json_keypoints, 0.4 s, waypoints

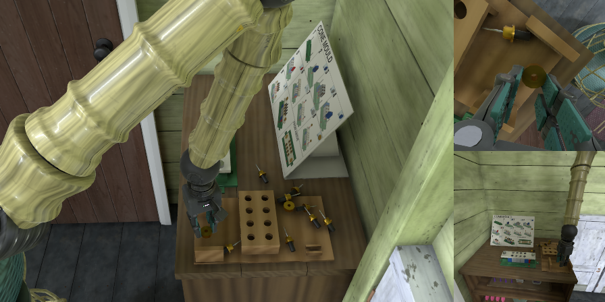R 404 -401 896, 0 1 -100, -65 76 0, 29. Base. Camera -162 -662 1852, 63 22 -74, 33 -94 0
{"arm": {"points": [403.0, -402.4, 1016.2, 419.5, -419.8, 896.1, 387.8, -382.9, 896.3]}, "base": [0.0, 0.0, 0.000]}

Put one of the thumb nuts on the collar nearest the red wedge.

{"arm": {"points": [458.9, -392.7, 1059.1, 471.2, -407.0, 939.0, 445.5, -377.6, 939.2]}, "base": [-0.2, 0.0, 0.000]}
